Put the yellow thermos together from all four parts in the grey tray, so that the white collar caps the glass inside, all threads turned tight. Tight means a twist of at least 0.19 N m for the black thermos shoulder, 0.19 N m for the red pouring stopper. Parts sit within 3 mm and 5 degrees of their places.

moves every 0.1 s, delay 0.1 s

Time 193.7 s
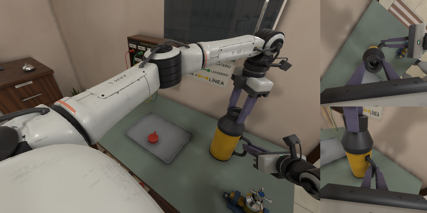C537 R590622345495557582600501505013e598574215 L573592356499600501504501400059e503533332 E548537

L500500500499552501500
L500500499499552501500
L499500499499552501500
L499500499498552501500
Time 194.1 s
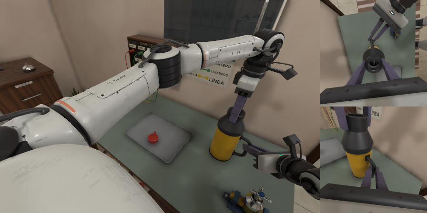C537 R590622345495557582600501505013e598574215 L573592356500600501431501428059e502533333 E548537

L499500499499552501500
L499500499499552501500
L499500500499552501500
L499500500499551501500
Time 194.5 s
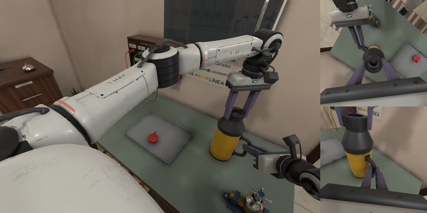C537 R590622345495557582600501505013e598574215 L573592356500600500400500500059e502533333 E548537

L499500500500552501500
L500500500500550501500
L500500500500541501500
L499500500500530501513
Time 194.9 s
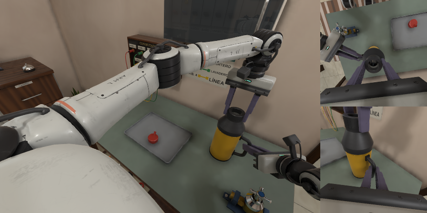C537 R590622345495557582600501505013e598574215 L573592356500600499429500571059e503533333 E548537

L499500500500517501500
L500500500500507500500
hold
hold
